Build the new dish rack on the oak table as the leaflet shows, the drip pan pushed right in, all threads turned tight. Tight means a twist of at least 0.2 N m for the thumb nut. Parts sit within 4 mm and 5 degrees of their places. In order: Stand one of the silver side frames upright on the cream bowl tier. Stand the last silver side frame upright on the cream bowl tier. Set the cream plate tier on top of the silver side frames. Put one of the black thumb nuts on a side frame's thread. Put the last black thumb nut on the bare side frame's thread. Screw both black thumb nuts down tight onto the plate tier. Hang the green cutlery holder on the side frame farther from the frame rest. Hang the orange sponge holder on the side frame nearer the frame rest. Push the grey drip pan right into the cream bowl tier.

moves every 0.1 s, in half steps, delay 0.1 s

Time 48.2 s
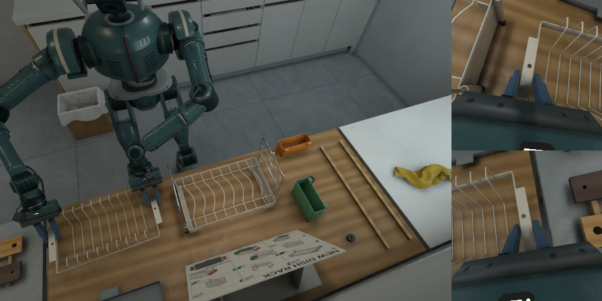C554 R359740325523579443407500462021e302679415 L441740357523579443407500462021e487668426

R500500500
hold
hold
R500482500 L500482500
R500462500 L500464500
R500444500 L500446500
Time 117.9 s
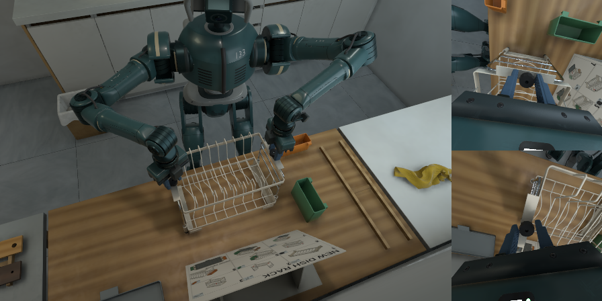C554 R464692355500600500568500573033e403651396 L547692384499600500529500404034e604621430

hold
hold
hold
hold
hold
R500500500500546500500 L500500500500546498500
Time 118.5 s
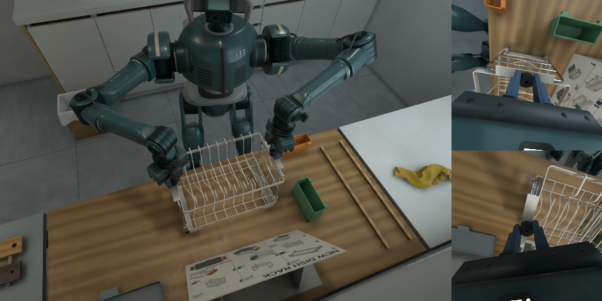C554 R464692355500600500568500573024e403651396 L547692384499600500529500404024e604621430

R500500500500592500500 L500500500500592498500
R500500500500610500500 L500500500502610500500
R500500500500612500500e498494502 L500500502502610500500
R500500500500612500500 L500502502500608500500
R500500500500612500500 L498502502502608500500
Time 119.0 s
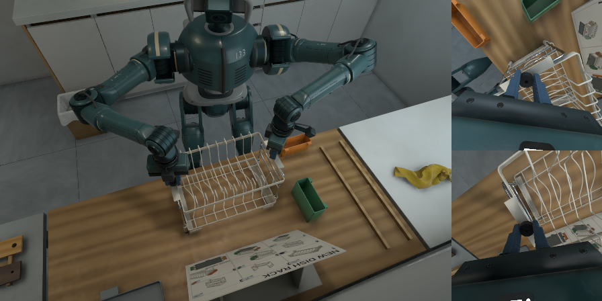C554 R464692355500600500600500497024e403651396 L547692383499600500448499414024e606625429

R500500500500612500500 L498502502502610498500e502514494
R500500500500612500500 L500502504502612500500
R500500500502612500500e502488500 L500502504502610500500
R500500500502612500500 L500502504502610500500
R500500500500612500500 L500502504502610498500
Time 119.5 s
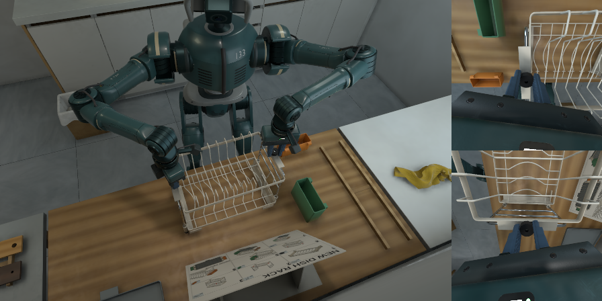C554 R464692355500600500548500412024e402650396 L547692383499600499400499499024e607630428

R500500502500612500500 L500502504502610498500e502512496
R500500500500612500500 L502502502502610498500
R500500500500612500500 L502502502502610498500
R500500500502612500500 L502502502502610498500
R500500502500612498500 L502500502502610498500e500508496
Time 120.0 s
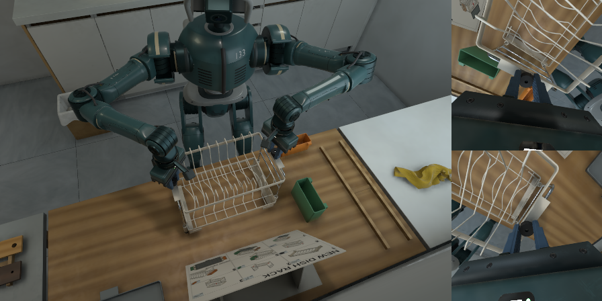C554 R464692355500600500448500414024e402648396 L547692384499600499447500585024e608635427

R500500502500610500500 L502500500502610498500
R500500502502612500500 L502500500502610498500
R502500500500612498500e502492500 L502498500502610500500
R502500502500612498500 L502498500500610500500
R502500502500612498500 L500500500500610500500e500506498
